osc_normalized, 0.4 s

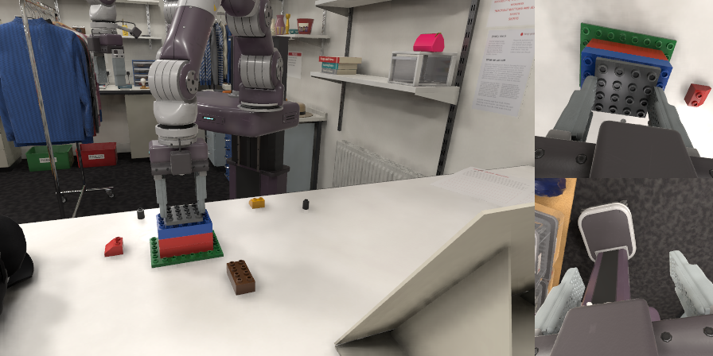R 306 -170 269, 0 0 -100, 0 -100 0, 94. L 470 355 89, 0 1 -100, 85 -53 0, 57. Base. Camera 827 844 364, -73 -59 -34, -64 77 3

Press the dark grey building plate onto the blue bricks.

[-0.002, -0.001, 0.000, 0.000, 0.000, 0.000, -1.00, -0.003, 0.000, -0.035, 0.000, 0.000, 0.000, 0.02, 0.000, 0.000, 0.000]
